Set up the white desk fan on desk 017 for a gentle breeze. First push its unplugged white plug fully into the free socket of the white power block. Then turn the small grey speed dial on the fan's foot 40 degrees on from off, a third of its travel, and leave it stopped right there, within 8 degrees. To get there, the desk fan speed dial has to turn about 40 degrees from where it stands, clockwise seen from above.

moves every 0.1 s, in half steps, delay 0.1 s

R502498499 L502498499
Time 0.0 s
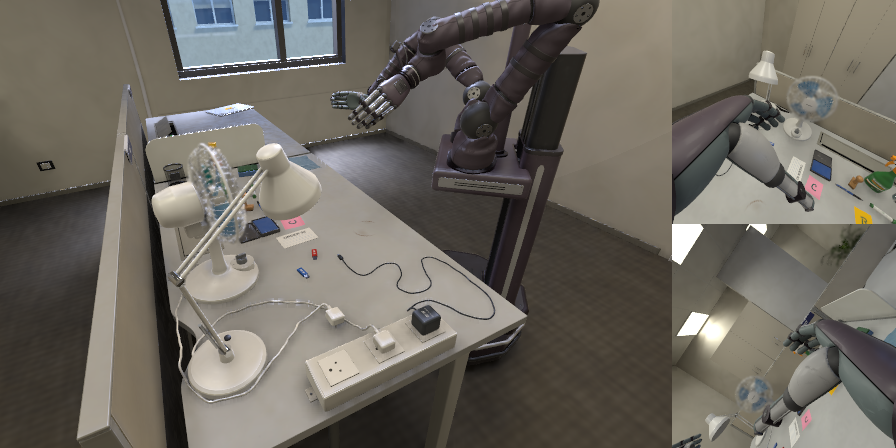C532 R510580625473487405404491528114t515476637i521609641m504609641r487610636l472611618e603522677 L515565506428565523532502595114t515524637i521391641m504391641r487390636l472389618e649504505

Lm500502500
Li498500500m500520499r500512501l500503502
Li496500500m500552482r501549491l498528508
Li495500500m502564459r502570464l501567494
Li496500500m503546445r503557438l505574459
Lr502526453l506541441
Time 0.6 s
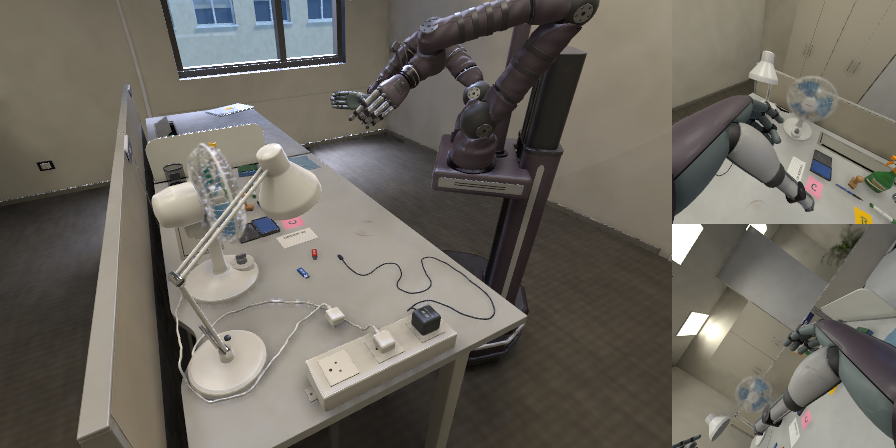C532 R510580625473487405404491528114t515476637i521609641m504609641r487610636l472611618e603522677 L515565507428565523532502595087t515525637i516391641m505455609r489456611l472445620e649504505

Lr502505475l504510458
Lm500501495r501500491l502499484
Lt500499500i500501500l501499494
L499510488498504499500t500489502i500512500
L495524472491508496500t500486502i500512500
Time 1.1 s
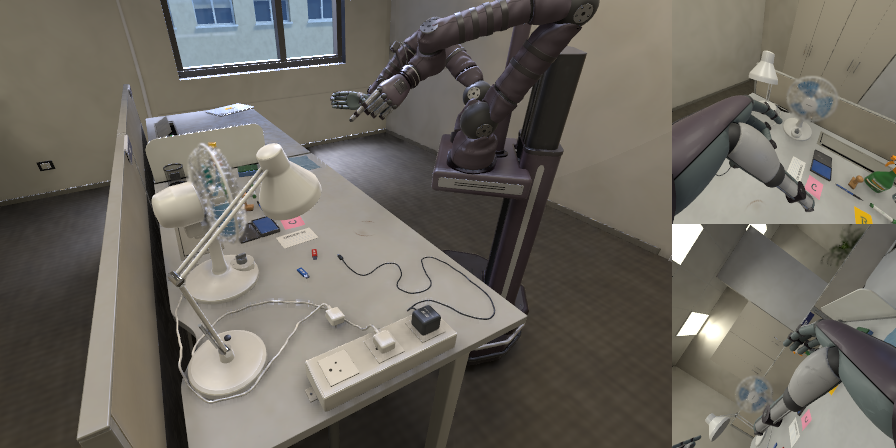C532 R510580625473487405404491528114t515476637i521609641m504609641r487610636l472611618e603522677 L515565506428565523532502595081t515524637i515392641m507465580r491468570l478469564e649504505

L489544451483514490500t500485502i500512500l500500499
L484560432478520487500i500512500
L481572418473526484500i500512500
L479580410471528483500i500512500
L476584407468528481500t500496498i500505500
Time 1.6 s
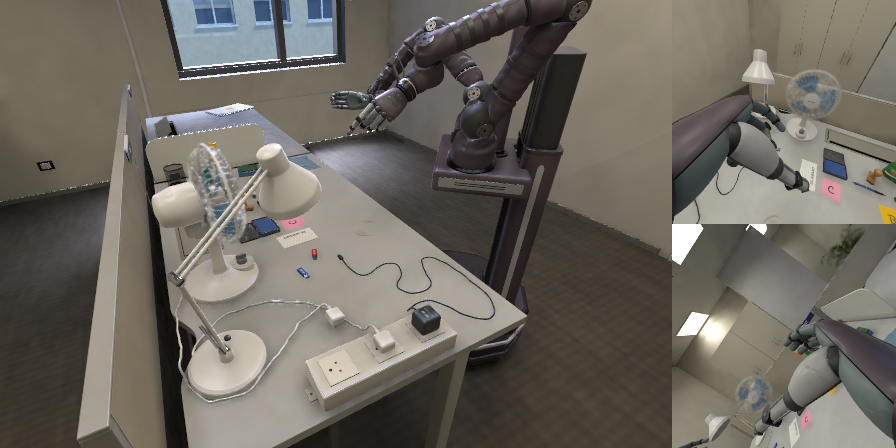C532 R510580625473487405404491528114t515476637i521609641m504609641r487610636l472611618e603522677 L512577494437575522545512588052t515506641i515414641m507465580r491468570l478468563e639501503

L475586405468528481500t500491499i500505500
L475586405466528482500t500490500
L478584407466528480500t500490501i501515498m500500498r500499498l500500499
L476582407465526478500t500498500i500501500m500501500r500499500l501500500
L474578408465520476500t500492500i500508499m500500499r500500499l500500499
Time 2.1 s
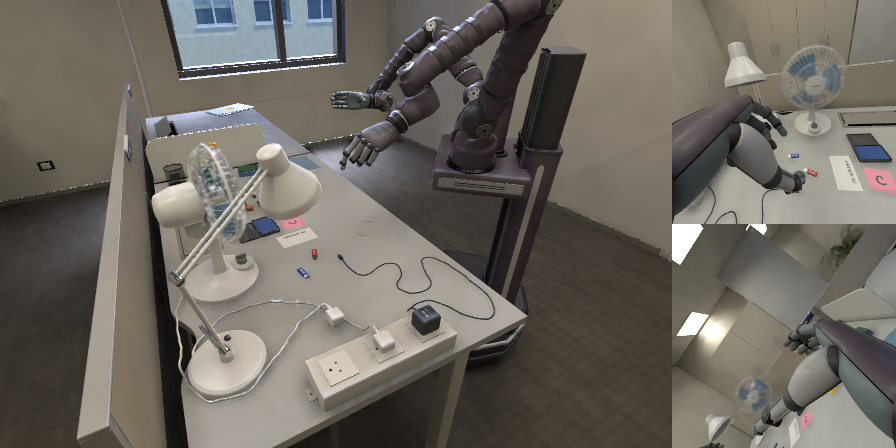C532 R510580625473487405404491528114t515476637i521609641m504609641r487610636l472611618e603522677 L507597473454587515566523572033t515494640i516428640m507465579r491468569l478468562e617499496

L470574411464514474500t500502499i500493501m500500501r500500501l500500501
L471568414464508472500
L470564417461502471500r500500501
L471562419461498471500
L472562418463496470500
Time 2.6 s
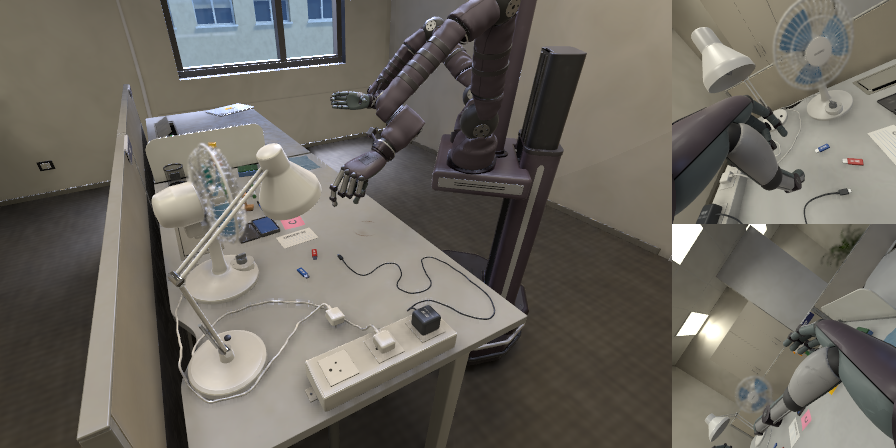C532 R510580625473487405404491528114t515476637i521609641m504609641r487610636l472611618e603522677 L502614452475597494577524559037t515496639i516421641m507465580r491468570l478468563e589501498

L473562420463498468500
L471562421463498468500e355556546
L471562421463498468500e353570555
L471562421463498470500e355588561
L473562420463498470500e358606564
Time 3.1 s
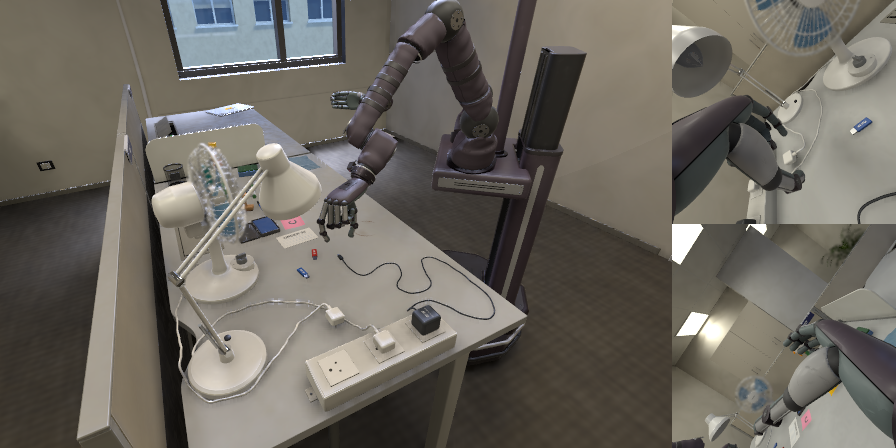C532 R510580625473487405404491528114t515476637i521609641m504609641r487610636l472611618e603522677 L497628433499594467582520554038t515496639i516421641m507465580r491468570l478468563e558514507

L473564422463498470500e362626571
L474562426465498470500e371648575
L479554435469498475500e390656576
L482542447474500480500
L486530462482500486500
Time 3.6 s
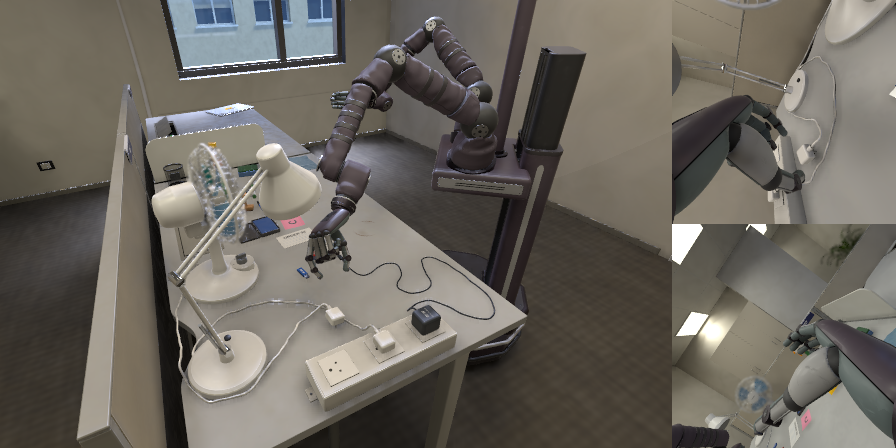C532 R510580625473487405404491528114t515476637i521609641m504609641r487610636l472611618e604522677 L493641415519581445585515551038t515496639i516421641m507465580r491468570l478468563e531545522

L490518478487500491500
L493508489
L497502497
hold
hold
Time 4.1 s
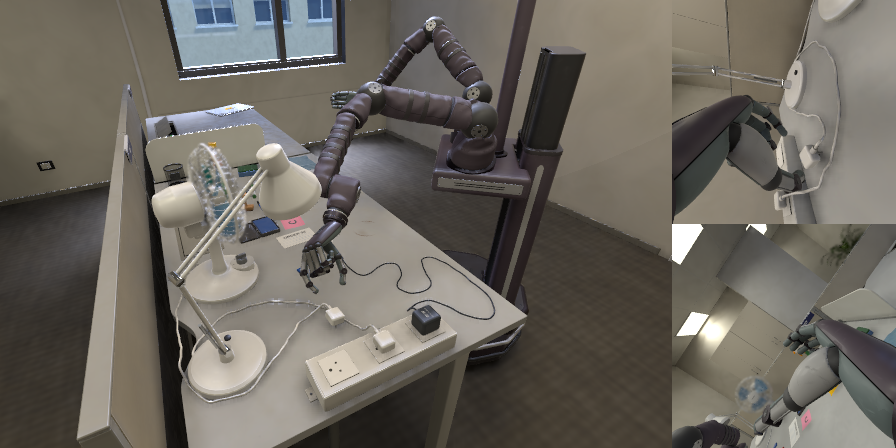C532 R510580625473487405404491528114t515476637i521609641m504609641r487610636l472611618e604522677 L491645411524576440585513550038t515496639i516421641m507465580r491468570l478468563e525561530

hold
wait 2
L504496501
L506496500
hold
hold
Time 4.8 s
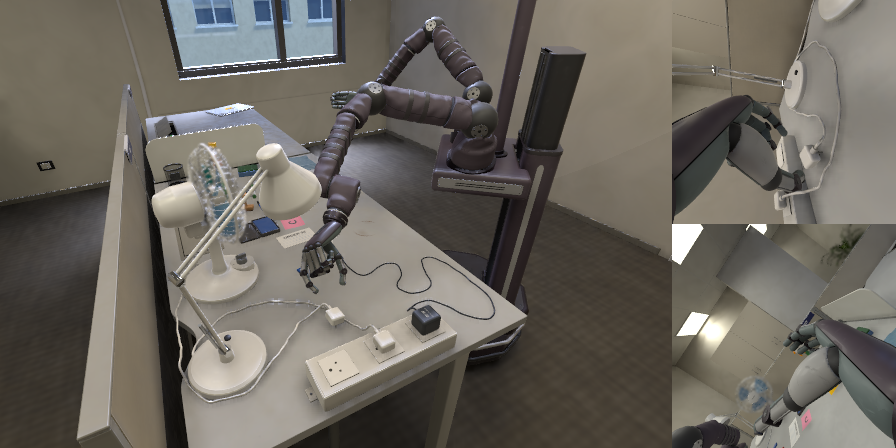C532 R510580625473487405404491528114t515476637i521609641m504609641r487610636l472611618e604522677 L491644411524576440585513550038t515496639i516421641m507465580r491468570l478468563e526560530

hold
L507514488t500497500i500505500
L510530477
L513546463t500497500i500505500e509484423
L512552458t499497500e509496417
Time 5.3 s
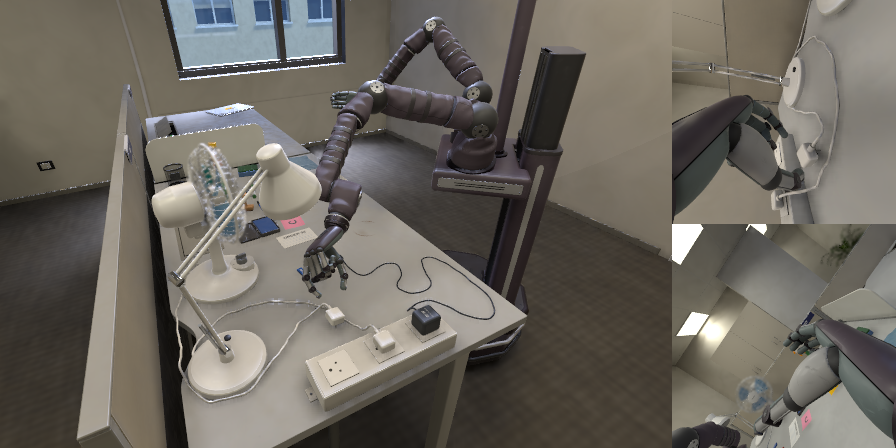C532 R510580625473487405404491528114t515476637i521609641m504609641r487610636l472611618e603522677 L492649407524576440585513550033t515493639i516426641m507465580r491468570l478468563e527558522

L512550460e507508426
L512542466t500498500i500505500e507512440
L510528477t500497500i499505500e506510459
L509518485i499505500e504508474
L504508493t500497500i500505500e503504487
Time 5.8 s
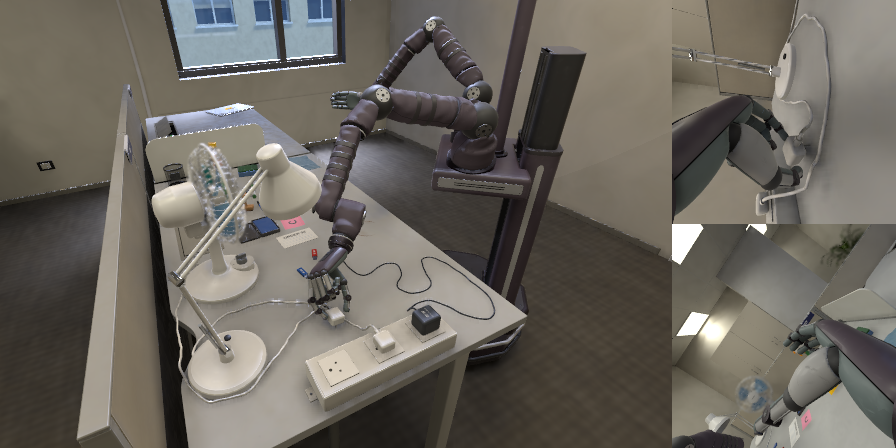C532 R510580625473487405404491528114t515476637i521609641m504609641r487610636l472611618e603522677 L494658400524576440585513550025t515489639i515432641m507465580r491468570l478468563e528560510

Lt500497500i500506500e500502494
Lt500497500i500506500
Lt500496500i500506500
Lt500500501i500502499
Lt501495500i501506498m500500499r500500499l500500499
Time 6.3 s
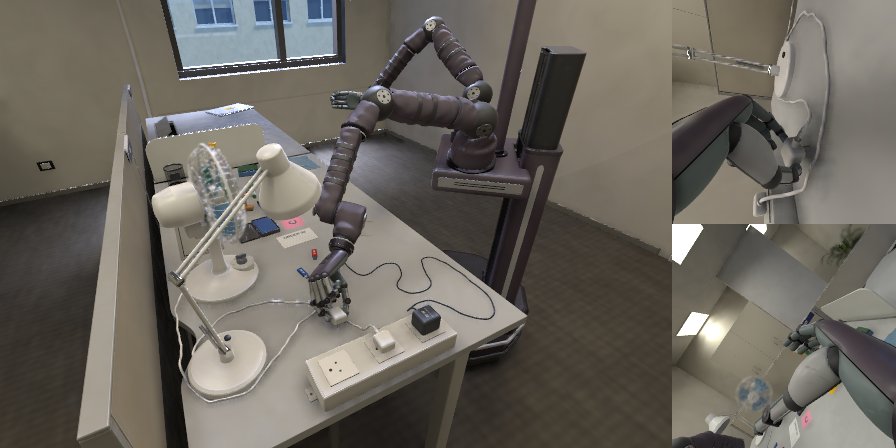C532 R510580625473487404404491528114t515476637i521609641m504609641r487610636l472611618e603522677 L494658400524576440585513550020t515486640i515438641m507465580r491468570l478468563e528560509

Lt501490498i501510496m500500496r500500496l500500497
Lt501485498i502513496
Lt501487498m500500496r500500496l500500497
Lt500486498i501514496m500500496r500499496l500499497
Lm500500496l500499497
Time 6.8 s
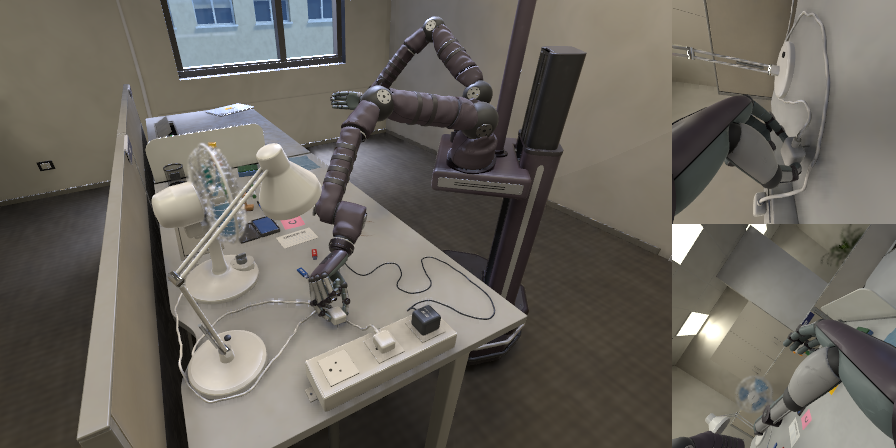C532 R510580625473487405404491528114t515476637i521609641m504609641r487610636l472611618e603522677 L495659400524576440585513550018t515485640i515439641m507465574r491467564l478468559e528560509

Lt501486498m500500496r500499497l500499497
Li502514495m500500496r500499497l500499497
L501496502
Lm500499497r500499497l500499497
hold
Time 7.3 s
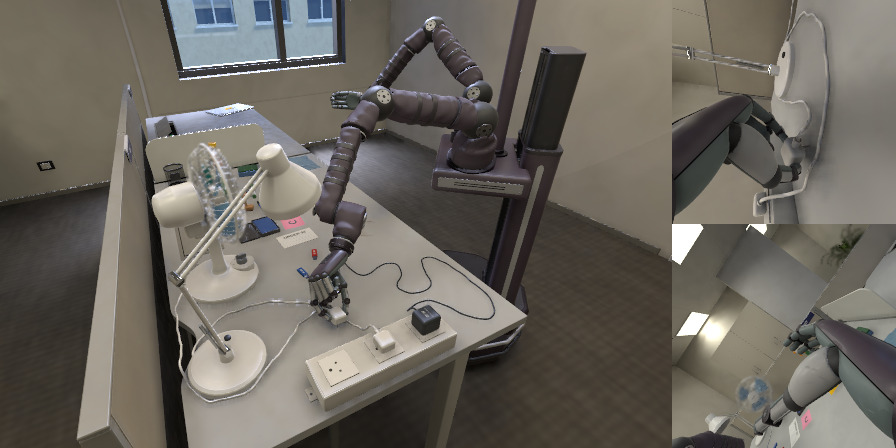C532 R510580625473487405404491528114t515476637i521609641m504609641r487610636l472611618e603522677 L494658400524576440585513550018t515485640i515439641m507465568r491465560l478466554e528560509

Lm500499498r499499498l499499498
Lm500498498r499498499l499499499
L504492499
L503480495
L504466484
L503452470
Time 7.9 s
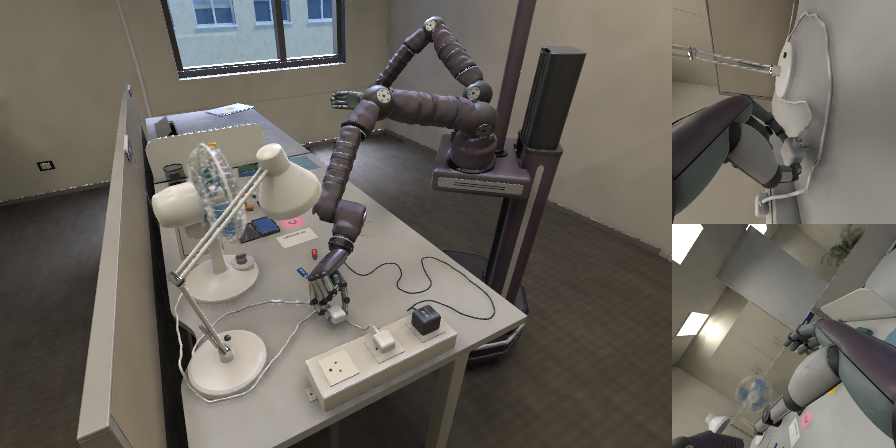C532 R510580625473487405404491528114t515476637i521609641m504609641r487610636l472611618e603522677 L494656399524576440585513550019t515485640i515439641m507462565r490463558l477465552e528559510

L502446446
L502450419
L500456399
L500462390499502498500
L503466392503504495500
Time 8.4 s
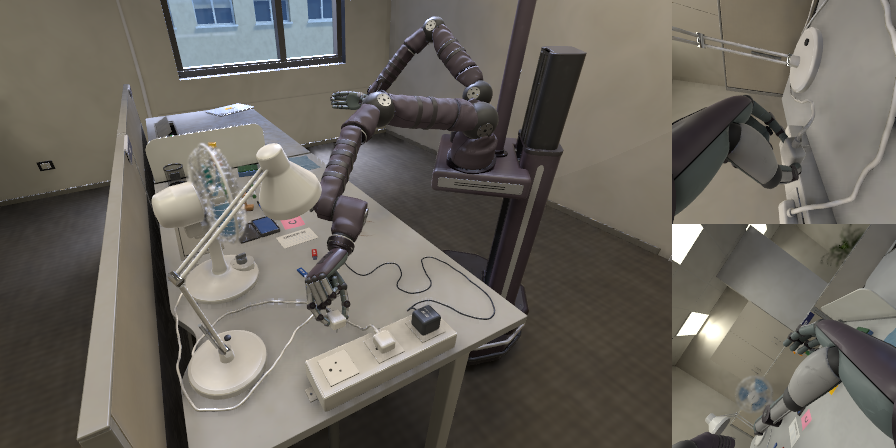C532 R510580625473487405404491528114t515476637i521609641m504609641r487610636l472611618e603522677 L494646381524576440585513550019t515485640i515439641m507462565r490463558l477465552e528566503

L506474397506506490500
L511482408507508486500
L512490427507508486500
L512494449505506488500
L509496471504504493500
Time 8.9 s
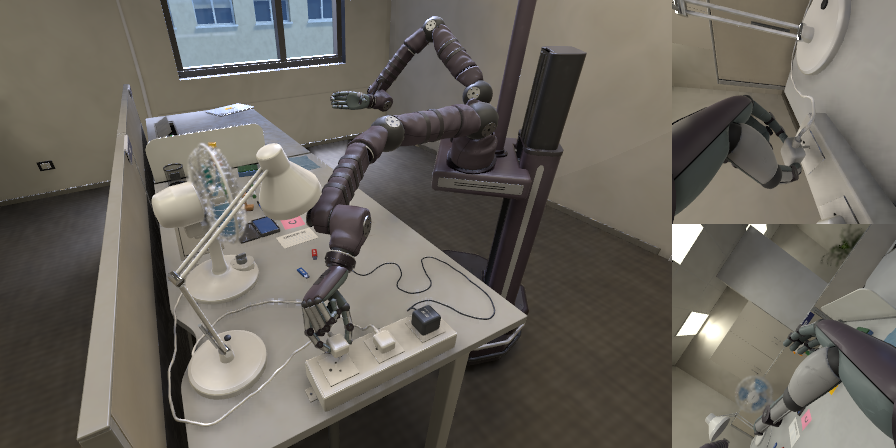C532 R510580625473487404404491528114t515476637i521609641m504609641r487610636l472611618e603522677 L496643363529577442588502547019t515485640i515439641m507462565r490463558l477465552e535577487

L505496486
hold
hold
hold
L501500498504504499500
L499502496508506498500
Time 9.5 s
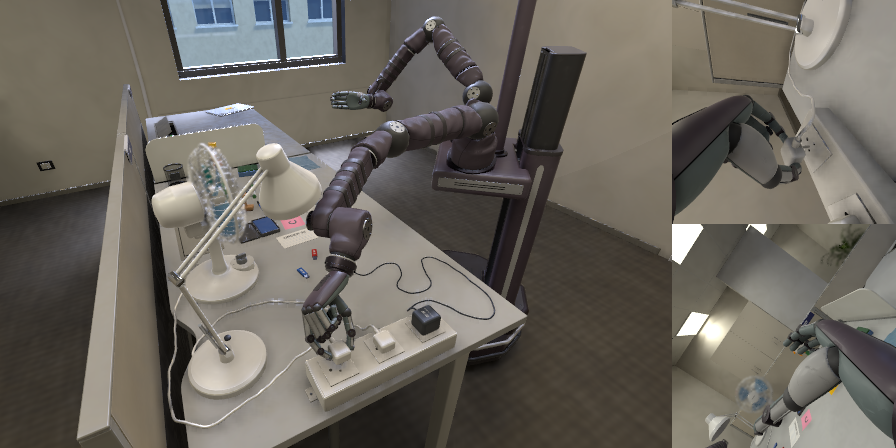C532 R510580625473487404404491528114t515476637i521609641m504609641r487610636l472611618e603522677 L496643361529577443589500546019t515485640i515439641m507462565r490463558l477465552e536578484

L498504492510508497500
L497502495508508498500
L499504496
L500506500502504499500
L502508501
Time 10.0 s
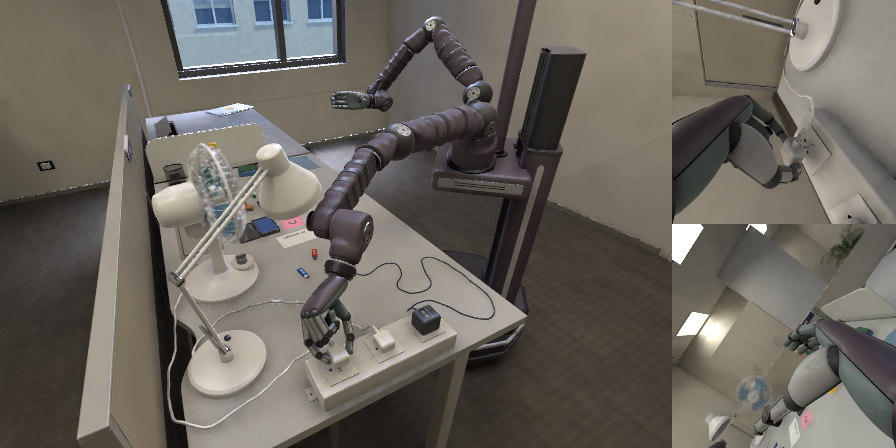C532 R510580625473487405404491528114t515476637i521609641m504609641r487610636l472611618e603522677 L495645360528579446591496541019t515485640i515439641m507462565r490463558l477465552e539579479

L502510501
L502510501
L502510501
L502506501
hold
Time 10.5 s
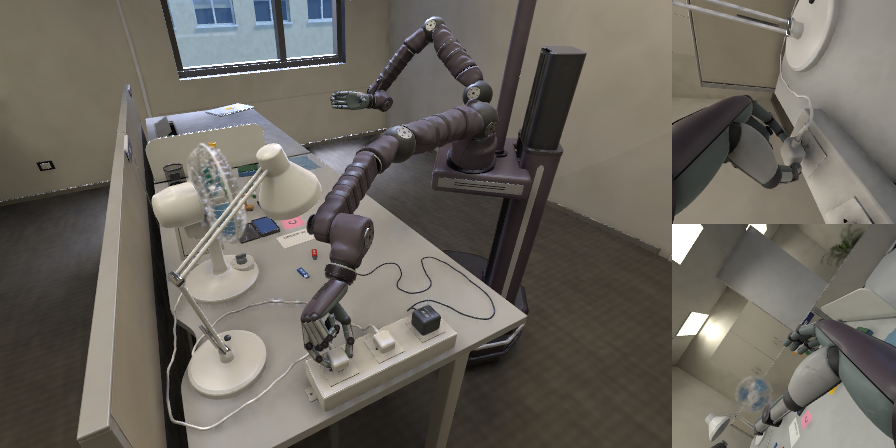C532 R510580625473487405404491528114t515476637i521609641m504609641r487610636l472611618e603522677 L496647360528579446591496541019t515485640i515439641m507462565r490463558l477465552e540581479

hold
Lt502482497i502517494m500501501r500501500
L505504503t503470492i503528487m500501502r500501501l500500501
L505508505t504461488i505536482
L505512505t504460488i507536482m500499500
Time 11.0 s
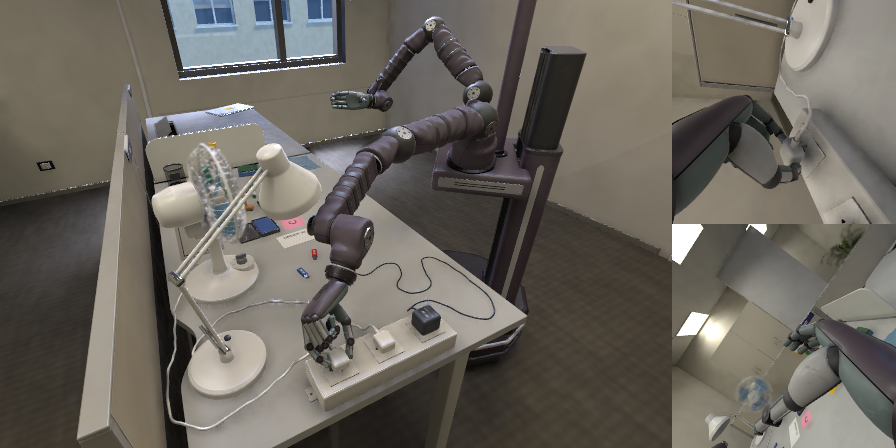C532 R510580625473487405404491528114t515476637i521609641m504609641r487610636l472611618e603522677 L496648360528579445591496540017t515484639i513440640m507463567r490464559l477465553e539581479

L505518505t504460487i507537481r500500499l500499499
L505526505i507538481m500500499
L507528504r500499499
L508532506
L508538508
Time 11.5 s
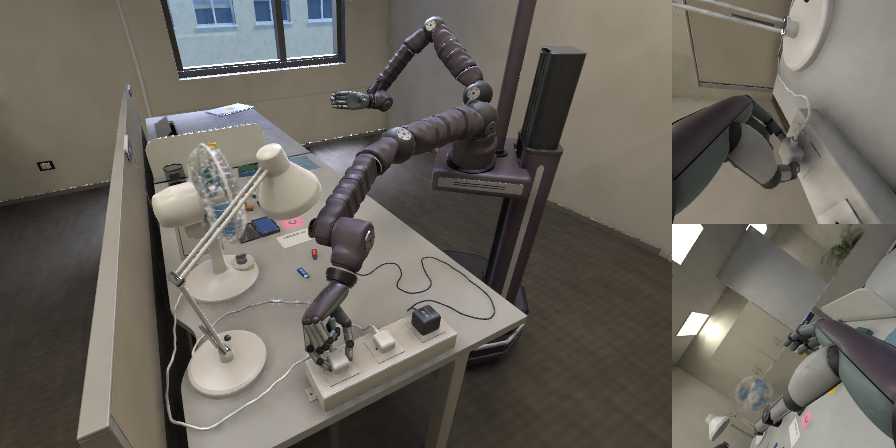C532 R510580625473487405404491528114t515476637i521609641m504609641r487610636l472611618e603522677 L496650360527579445591497540017t513482639i513438641m507463566r490463557l477464552e539582479

L508542508
L506538507i507540479
L507532502
L504520501
L504510499
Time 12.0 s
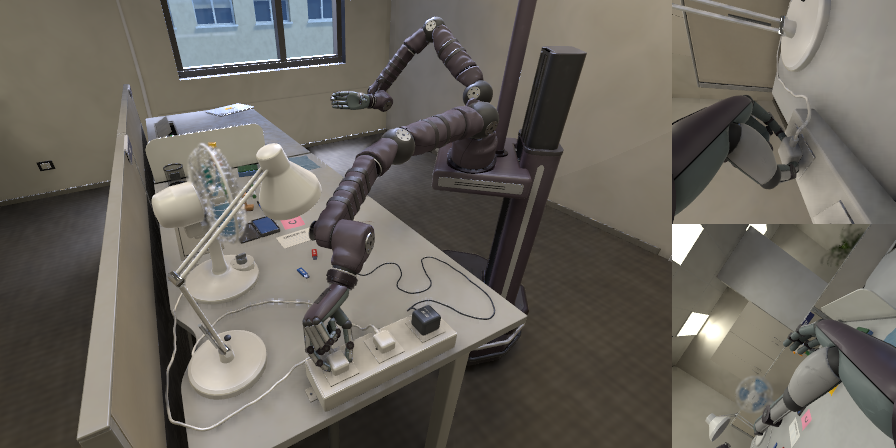C532 R510580625473487405404491528114t515476637i521609641m504609641r487610636l472611618e603522677 L496651360527578444591497541016t513482639i514438641m507463566r490463557l477464552e539583479

L504502499
L503496497
L502492499
L502490499
hold
